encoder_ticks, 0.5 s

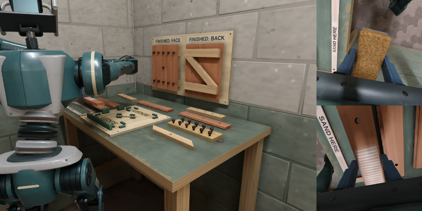R joints 92 31 -88 94 -88 93 33, 478 -115 83, 0 0 -100, 50 -87 0, 49. L joints 122 26 -114 108 -65 75 -78, 403 79 131, 0 1 -100, -50 87 1, 51. Torso joints 310. Base. Camera -855 -307 361, 95 -18 -26, -19 -98 -1
3095,2402,1045,3119,1048,3107,2425,49,3436,2346,756,3278,1310,2901,1165,51,310,0,0,2048

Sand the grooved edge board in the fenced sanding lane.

3050,2321,1017,3091,1006,3059,2477,40,3434,2347,753,3280,1306,2897,1166,41,313,0,0,2048
